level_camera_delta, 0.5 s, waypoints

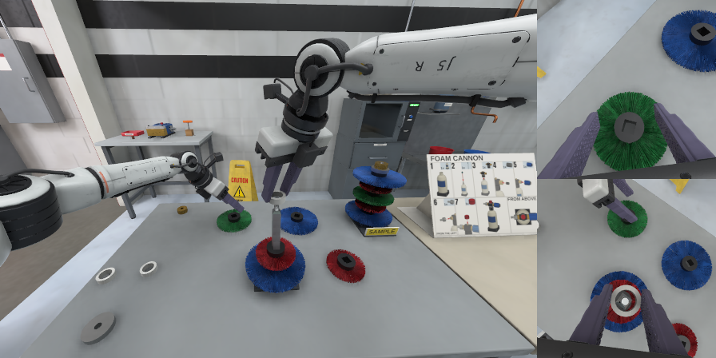R 17 207 361, -21 91 35, 85 -1 53, 40. L -137 389 584, 40 82 41, 72 0 -69, 78. Base. Camera 469, 0 43 90, 100 0 0

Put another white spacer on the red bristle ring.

R500586499500500500461 L500544499 B500500500
